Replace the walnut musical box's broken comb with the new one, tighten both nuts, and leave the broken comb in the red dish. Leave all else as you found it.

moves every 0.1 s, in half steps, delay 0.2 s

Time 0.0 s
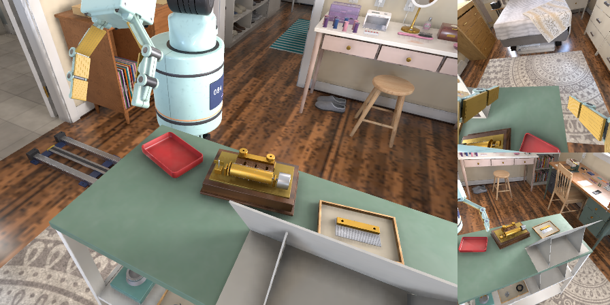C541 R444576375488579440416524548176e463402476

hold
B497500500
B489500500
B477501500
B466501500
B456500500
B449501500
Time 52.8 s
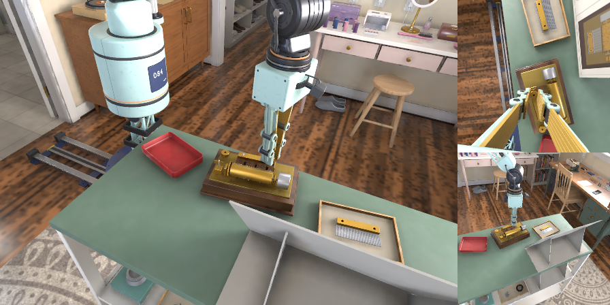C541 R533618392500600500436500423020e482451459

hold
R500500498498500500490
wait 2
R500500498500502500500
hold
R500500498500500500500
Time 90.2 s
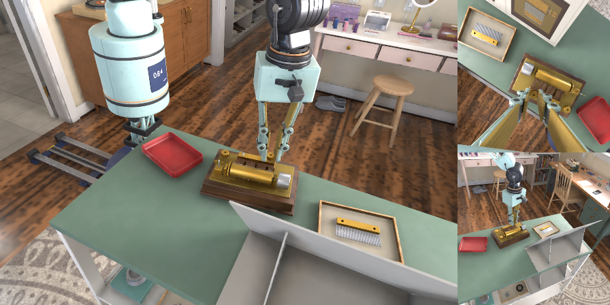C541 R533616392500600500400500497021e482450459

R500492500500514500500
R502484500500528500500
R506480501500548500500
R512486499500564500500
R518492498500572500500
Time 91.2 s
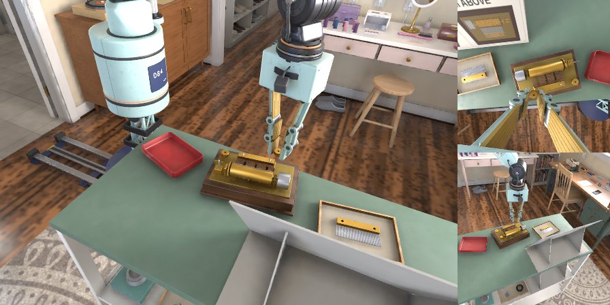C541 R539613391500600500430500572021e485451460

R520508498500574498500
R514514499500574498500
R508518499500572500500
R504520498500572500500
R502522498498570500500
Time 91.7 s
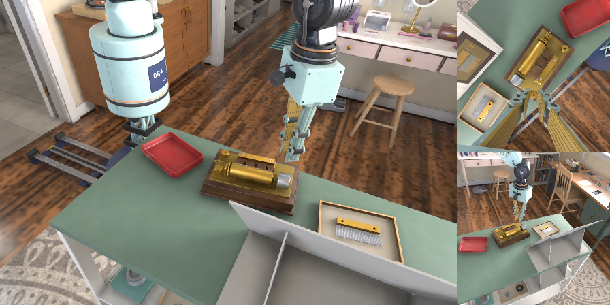C541 R545615390500600500499500600021e488454459

R500526500498564498500
R500530500500538498500
R500530500500512500500
R500526500
R500516500500502500510
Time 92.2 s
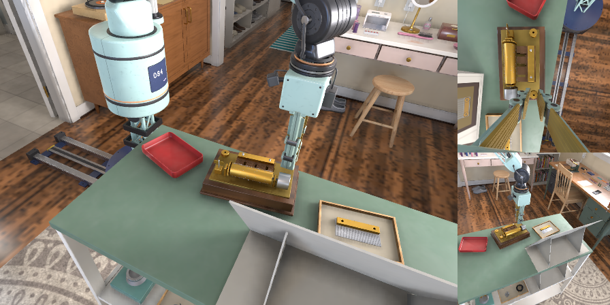C541 R545622390500600500542500591021e490458457

R500506500500502500508
hold
hold
hold
R500500500
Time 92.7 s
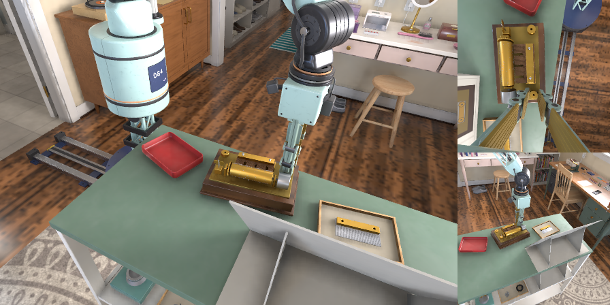C541 R546625390500600500543500590029e491459456

hold
hold
R500484500500500498503
R500466500500506496500
R500450500502530484500
R500448500505554470500
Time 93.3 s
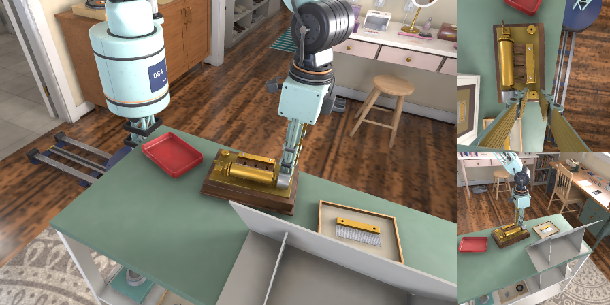C541 R546621390501600500545499589032e489457457

R490446501506570462500
R486448502508578463500
R481464504510580465500
R480482502513582469500
R475494503519582474500
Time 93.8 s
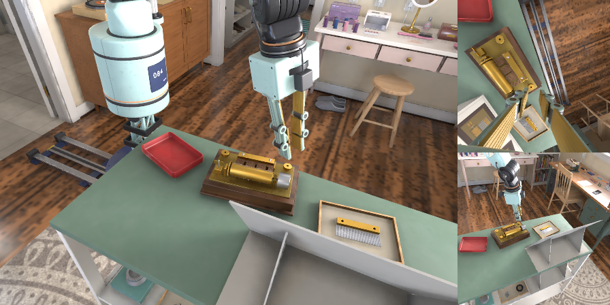C541 R543609391529595494586477546032e473442462

R467498507525580476500
R465500506531580475500
R465502508535578476500
R465502506539576474500
R467502507543576470500
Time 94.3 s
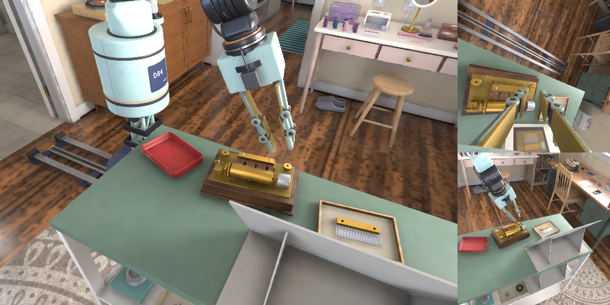C541 R535608392543589487583455467032e463437462

R465502506548574465500
R467502507550572463500
R473504505551572459500
R481506506549570457500
R482516502545562459500
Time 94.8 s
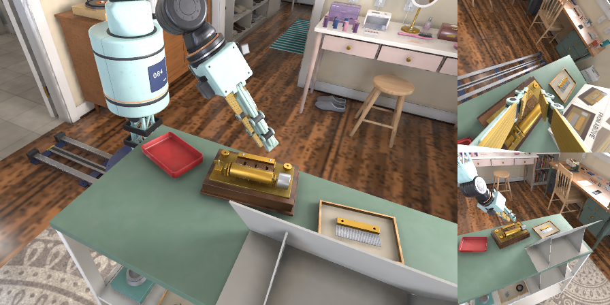C541 R526608394561578487522467408032e453438455

R482524502540552464500
R488528501529536473500
R496520500518522482500
R500512502509510491500
hold
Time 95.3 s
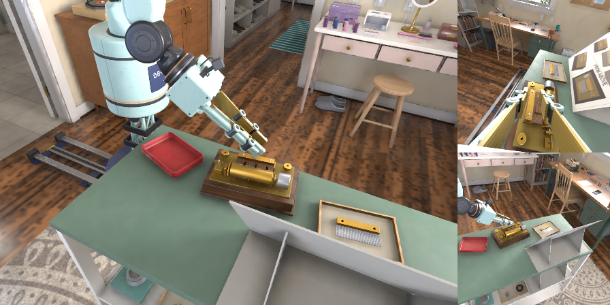C541 R523614395575563479473500404032e448447444

hold
hold
R500510500
R500518500
R502522500
R500518500
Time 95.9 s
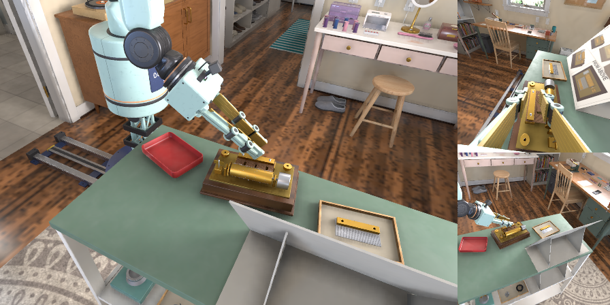C541 R523615395575563479473500404032e449449442

R500514500
R500510500
hold
R500502500
hold
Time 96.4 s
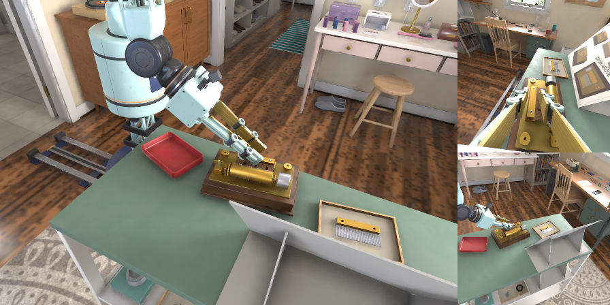C541 R523619395575563479473500404032e450452440

R500502500500502500480
hold
hold
hold
hold
hold
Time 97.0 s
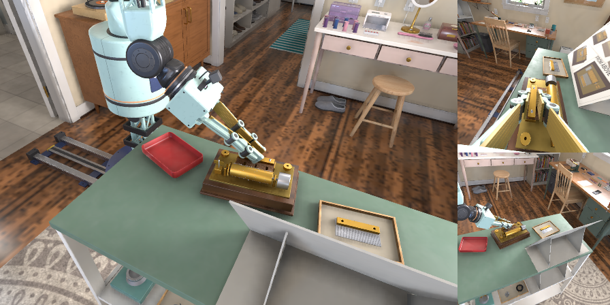C541 R523620395575563479473500404018e450452440

R500500500500500500492
hold
hold
R500488500
R500476500
R500468500
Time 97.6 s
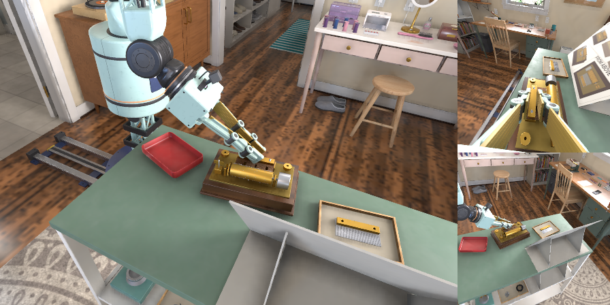C541 R523619395575563479473500404017e450451440

R498466502
R481458506
R460454514500502500500
R431468525500506498500
R412490533500508498500
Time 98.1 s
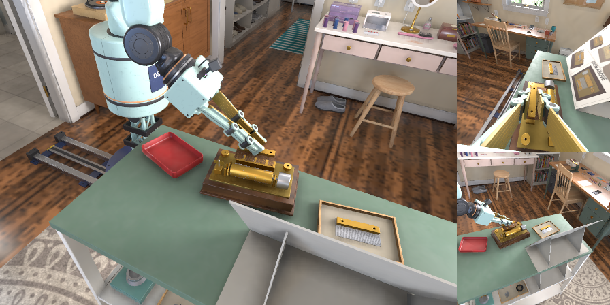C541 R520610396574563478472500404017e445442447

R400500536500510498500
R397502537502508500500
R397502539502508502500
R397502537502508502500
R399502538502508500500
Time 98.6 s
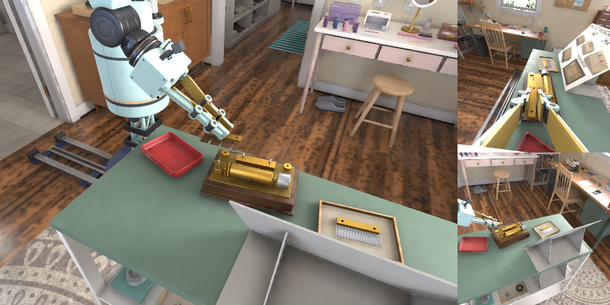C541 R495607405573562471464499407017e428438448

R402510536504508500500
R416534529502508500500
R435560523502506502500
R464574512
R487570505
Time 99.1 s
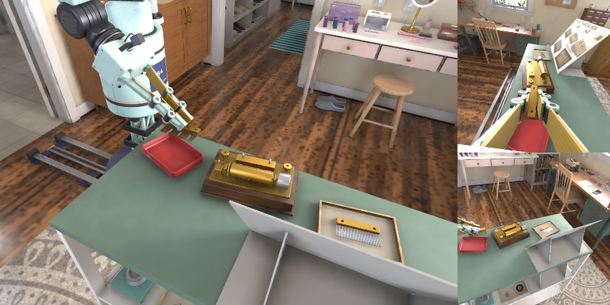C541 R470612414570562465456499410017e410443440

R500554500
R500534500
R498514502
hold
hold
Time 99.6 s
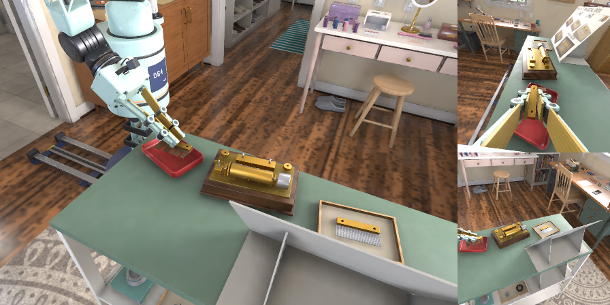C541 R467626415570563465456500410017e408456429

hold
R502514500
R502528500
R500532498
R498524500
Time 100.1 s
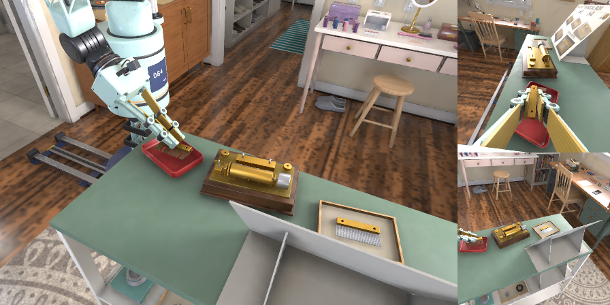C541 R467628415569563465455500410017e409459427

R500516502
R500512500500500500515
R500506500
hold
R500500502
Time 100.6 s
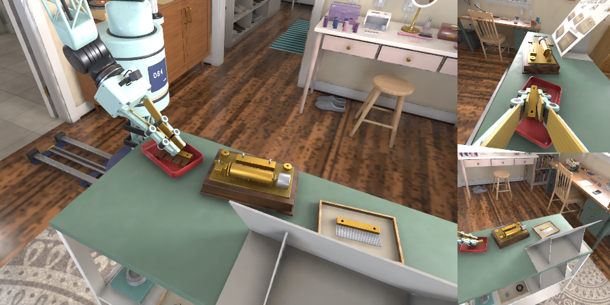C541 R468634415570563465456500410019e409465423

hold
hold
hold
R500478500
R500454500
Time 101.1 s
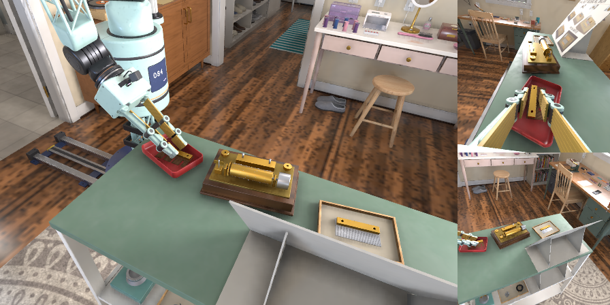C541 R467634415570563465456500410032e409464423

R500430502
R502420498
R515408492
R530410483498494504500
R549438477484466518500
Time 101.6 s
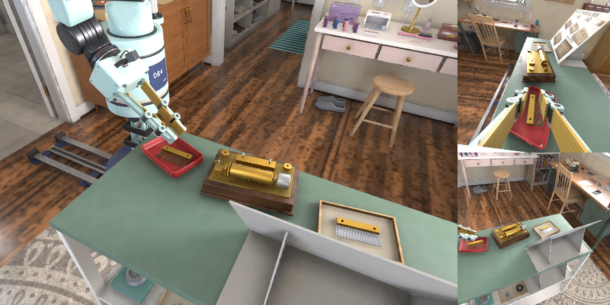C541 R469613414569563465456500410032e410444440

R559468472470436535500
R575490458461422544500
R588496451457422548500
R594498448455424547500
R596498448453428545500
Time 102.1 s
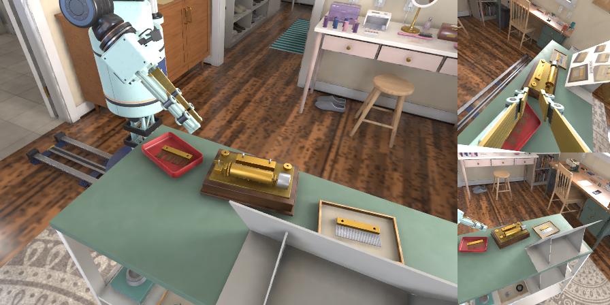C541 R486606405562577483513469406032e427430457

R596498448454430539500
R600500448454432533500
R598500446455434527500
R598498448457436524500
R598498448462438520500
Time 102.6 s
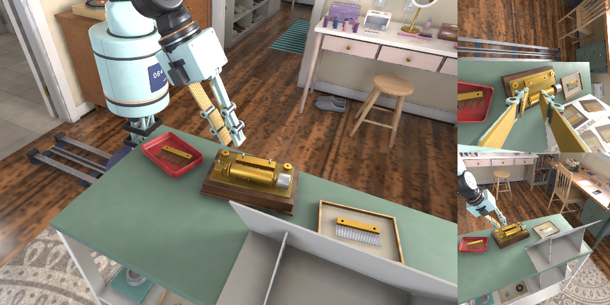C541 R512607391543589484578455456032e450432462

R600498448466438516500
R600500448468436513500
R600500450473434511500
R602500451479434510500
R600502448485434510500
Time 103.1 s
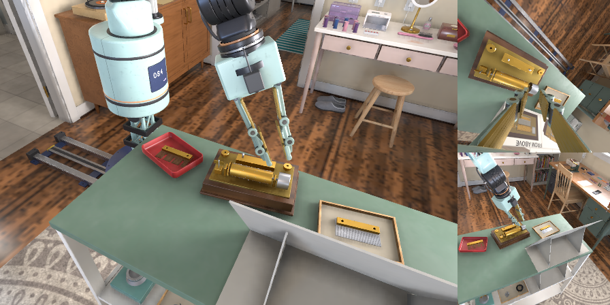C541 R538606376538591483591466523032e466441459

R596504452489434513500
R591504455493436513500
R581506460496442516500
R568506465498450518500
R562506468498454520500
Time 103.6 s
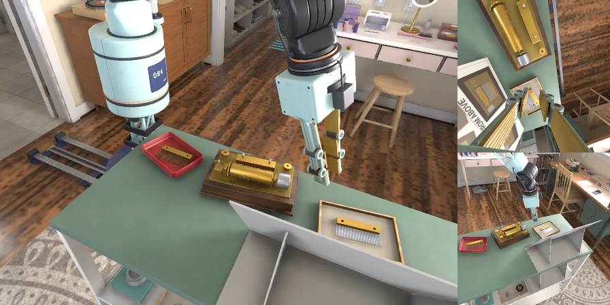C541 R563606363529596497565482574032e482461448

R553510473495456524500
R545516477493458529500
R538520480491460531500
R541542478494474521500
R545572479497490510500
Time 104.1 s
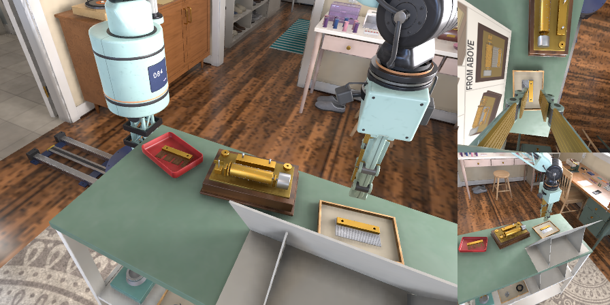C541 R577607356504600502531497595032e501490442

R530588483
R515584494
R502560500
R500544502
R498522502
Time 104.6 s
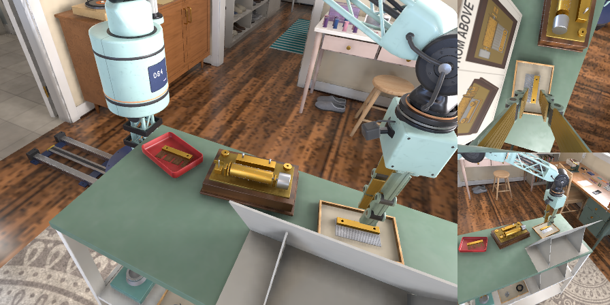C541 R584625352499600501526499596032e510512438

hold
hold
hold
R500512504
R497522508
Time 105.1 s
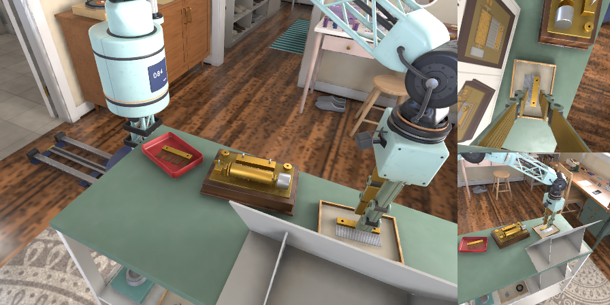C541 R583628352500600500527500596033e509512438

R497526508
R498520504
R500516502
R500516500
hold
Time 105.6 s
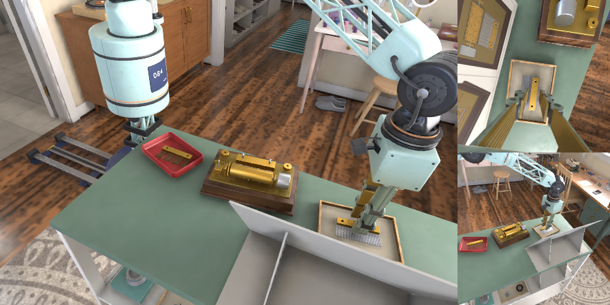C541 R583633353500600500527500596033e510512438

hold
R500500500498500500480
hold
R500500502500500500500
hold
